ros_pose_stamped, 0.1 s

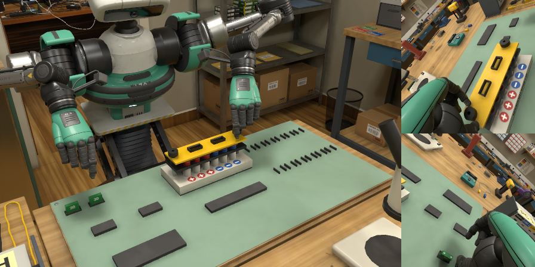R 449 -256 990, 8 0 -100, 100 1 8, 19, tips 15 23 125, 15 71 125, 6 44 74, -10 40 66, -22 39 59. L 474 125 989, -1 0 -100, -84 54 1, 17, tips 15 -24 124, 16 -70 125, 7 -43 74, -10 -40 65, -22 -39 60. Base. Camera 1207 -392 1475, -76 43 -49, 50 87 -3
right_pose: {position: {x: 0.4490, y: -0.2561, z: 0.9903}, orientation: {x: 0.703, y: 0.710, z: 0.030, w: 0.029}}
right_gripper: {position: 0.0193}
right_thumb: {thumb_x: 0.0151, thumb_y: 0.0231, thumb_z: 0.1245}
right_index: {index_x: 0.0155, index_y: 0.0710, index_z: 0.1252}
right_middle: {middle_x: 0.0062, middle_y: 0.0438, middle_z: 0.0741}
right_ring: {ring_x: -0.0096, ring_y: 0.0403, ring_z: 0.0660}
right_little: {little_x: -0.0217, little_y: 0.0393, little_z: 0.0591}
left_pose: {position: {x: 0.4737, y: 0.1252, z: 0.9886}, orientation: {x: 0.482, y: -0.876, z: -0.002, w: 0.003}}
left_gripper: {position: 0.0173}
left_thumb: {thumb_x: 0.0151, thumb_y: -0.0244, thumb_z: 0.1240}
left_index: {index_x: 0.0155, index_y: -0.0700, index_z: 0.1254}
left_middle: {middle_x: 0.0065, middle_y: -0.0433, middle_z: 0.0740}
left_ring: {ring_x: -0.0097, ring_y: -0.0404, ring_z: 0.0655}
left_little: {little_x: -0.0217, little_y: -0.0385, little_z: 0.0596}
base: {forward: 0.0000, left: 0.0000, turn_left: 0.000}

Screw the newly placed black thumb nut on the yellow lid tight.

right_pose: {position: {x: 0.4486, y: -0.2560, z: 0.9902}, orientation: {x: 0.703, y: 0.710, z: 0.030, w: 0.028}}
right_gripper: {position: 0.0190}
right_thumb: {thumb_x: 0.0150, thumb_y: 0.0233, thumb_z: 0.1245}
right_index: {index_x: 0.0154, index_y: 0.0712, index_z: 0.1255}
right_middle: {middle_x: 0.0062, middle_y: 0.0439, middle_z: 0.0743}
right_ring: {ring_x: -0.0096, ring_y: 0.0404, ring_z: 0.0661}
right_little: {little_x: -0.0215, little_y: 0.0393, little_z: 0.0591}
left_pose: {position: {x: 0.4738, y: 0.1251, z: 0.9893}, orientation: {x: 0.660, y: -0.751, z: -0.002, w: 0.004}}
left_gripper: {position: 0.0175}
left_thumb: {thumb_x: 0.0152, thumb_y: -0.0242, thumb_z: 0.1240}
left_index: {index_x: 0.0154, index_y: -0.0698, index_z: 0.1253}
left_middle: {middle_x: 0.0062, middle_y: -0.0432, middle_z: 0.0734}
left_ring: {ring_x: -0.0098, ring_y: -0.0403, ring_z: 0.0656}
left_little: {little_x: -0.0215, little_y: -0.0386, little_z: 0.0598}
base: {forward: -0.0002, left: 0.0001, turn_left: 0.000}
